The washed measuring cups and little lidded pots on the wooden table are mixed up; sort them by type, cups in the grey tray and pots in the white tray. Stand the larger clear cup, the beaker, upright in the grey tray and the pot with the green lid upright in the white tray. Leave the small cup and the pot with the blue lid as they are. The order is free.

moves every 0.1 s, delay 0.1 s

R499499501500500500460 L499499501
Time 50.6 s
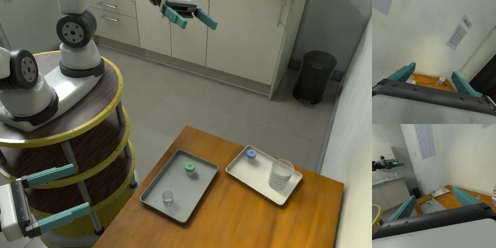C543 R442637349586511550551496414110e363563369 L511601470554507416421471446110e417529530

R503502506500500501460
R508506513499501501460
R515511523499502503460 L500500502
R522518532498503506480
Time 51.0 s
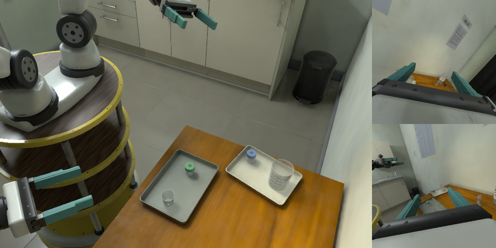C543 R446640355586513549550497413064e365561370 L511601470554507416421471446110e417529530

R527523538497504508500
R528525539497505509500
R528526538497506510500
R527528537496506511500
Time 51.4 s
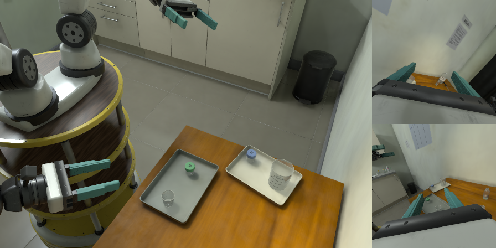C543 R459652371587526542543499410062e371556374 L511602470554507416421471446110e417529530

R527529537496506512500
R527529537496507512500
R526530536496507512500
R526530535496507512500
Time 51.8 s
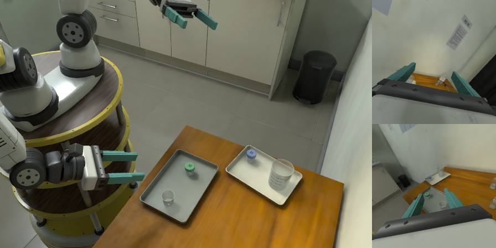C543 R471665387584544531534501406062e381554377 L511602471554507416421471446110e417529530

R527530535496506511500
R527531535496506511500
R527531533496506510500
R527531532497506509500
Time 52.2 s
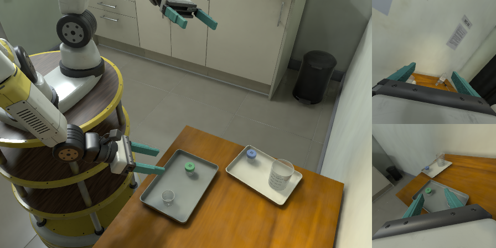C543 R483679402578558521526501403062e398558380 L511602471554507416421471446110e417529530

R527530529498505508500
R528528525498504506500
R523523518498503504500
R516516510
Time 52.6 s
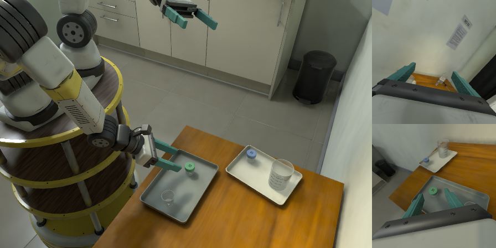C543 R495692413573566516521500402062e419564388 L511602471554507416421471446110e417529530

R508509504 L498499500
R502503501
hold
hold
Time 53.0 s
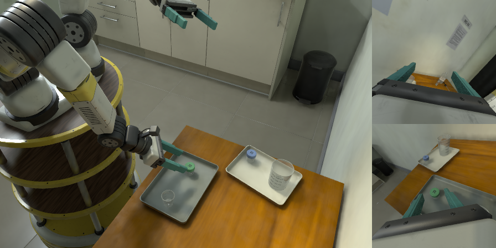C543 R498694414573566515520500402062e423566389 L511602471554507416421471446110e417529530

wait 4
R498498500
hold
R499499500
hold
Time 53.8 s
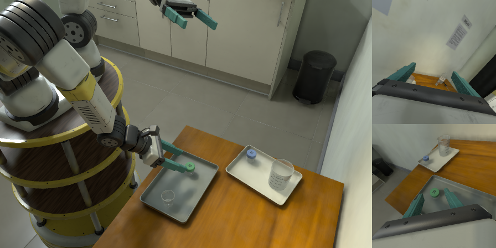C543 R497694414573566515520500402062e422566389 L511602471554507416421471446110e417529531

R500501500
R503505500
R507509501
R510514502
R512518503e515520496
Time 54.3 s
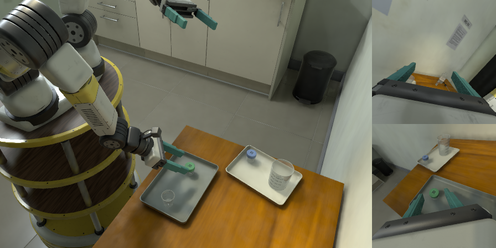C543 R500697414573566515520500402062e426570389 L511602471554507416421471446110e417529530

R512516502
R509512502
R505507502
R503504501
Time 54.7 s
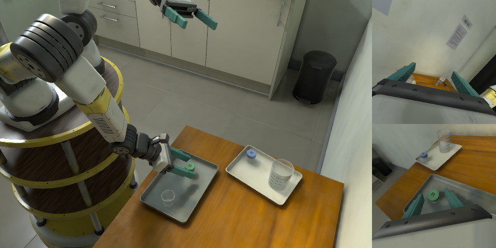C543 R505704415573566515520500402062e431576388 L511602471554507416421471446110e417529530

hold
R500500500
hold
hold
R499499501500500500468
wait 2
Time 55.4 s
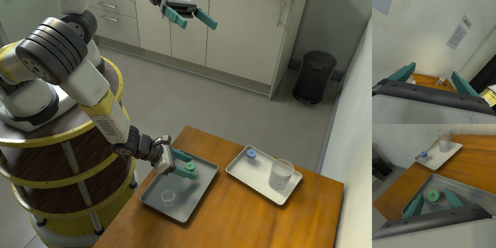C543 R505705415573566515520500402062e431576388 L511602471554507416421471446110e417529531

hold
hold
hold
R499499500
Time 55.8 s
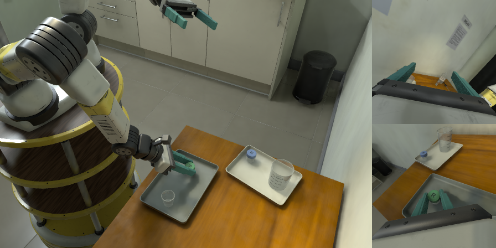C543 R505705415573566515520500402033e431576388 L511602471554507416421471446110e417529530

R499494500
R499489500500500500496
R499486500
R499486501
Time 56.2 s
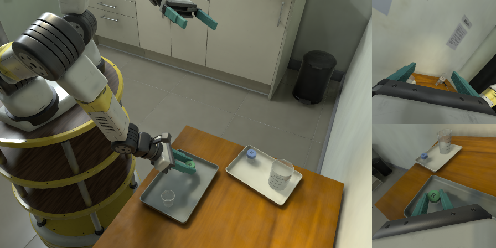C543 R505701415573567515520500402033e430573389 L511602471554507416421471446110e417529530

R500491500
R500497500
R499499500
hold
hold
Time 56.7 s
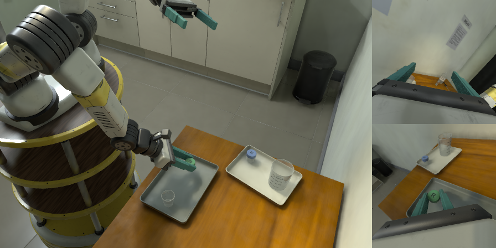C543 R505699415573567515520500402033e428571390 L511602471554507416421471446110e417529530

R505494500
R512489499
R526488498500501500500e506495512
R539489497e515499520
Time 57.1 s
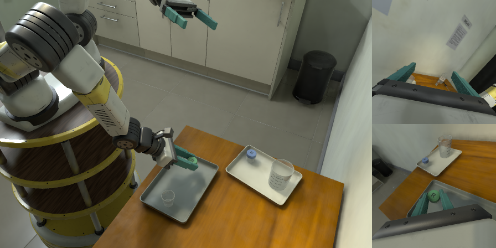C543 R509696415573567515520500402033e429569392 L511602471554507416421471446110e417529531

R546492497500502500500e519504521
R549494497e521509519
R549497496500502499500e522514516
R549499496499503499500e521518512
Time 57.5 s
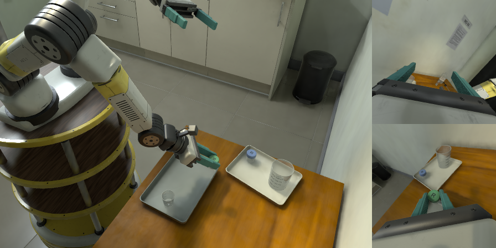C543 R531693414573566514518500402033e437572400 L511602471554507416421471446110e417529530

R549500496499503500500e521522511
R548503497500502500500e521526508
R542508496
R534513497500501499500
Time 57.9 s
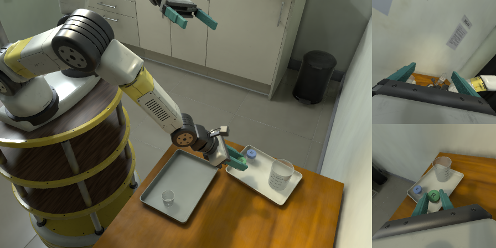C543 R552694412574567511515500401033e446583403 L511602471554507416421471446110e417529530

R520515499
R506516500
R500514500
R499511500
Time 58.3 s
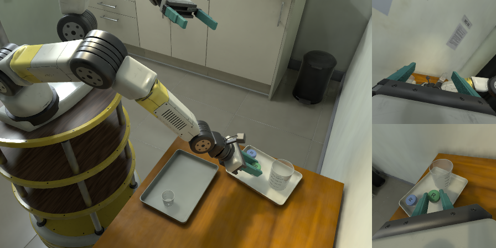C543 R560701411574566511514500401033e450592403 L511602471554507416421471446110e417529531

R498507500
R498504500
hold
R499500500
